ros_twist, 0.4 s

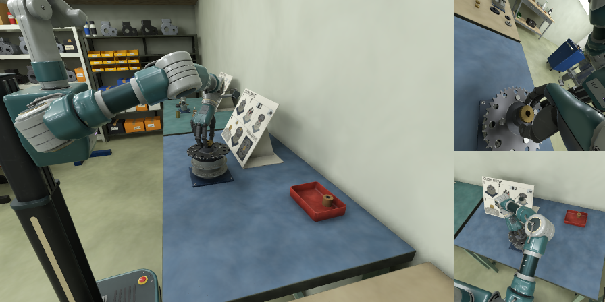R 493 -3 147, 0 1 -100, -69 -73 -1, 43, tips 15 18 124, 24 76 125, 6 76 125, -10 40 66, -21 39 60. Base. Camera 309 -816 480, 28 87 -41, 95 -32 -3

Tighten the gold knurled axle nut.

twist: {linear: {x: 0.000, y: 0.001, z: 0.001}, angular: {x: -0.01, y: -0.01, z: 2.04}}
gripper: {position: 0.044}
thumb: {thumb_x: 0.000, thumb_y: 0.000, thumb_z: 0.000}
index: {index_x: 0.000, index_y: 0.000, index_z: 0.000}
middle: {middle_x: 0.000, middle_y: 0.000, middle_z: 0.000}
ring: {ring_x: 0.000, ring_y: 0.000, ring_z: 0.000}
little: {little_x: 0.000, little_y: 0.000, little_z: 0.000}
cmd_vel: {linear: {x: 0.000, y: 0.000}, angular: {z: 0.000}}
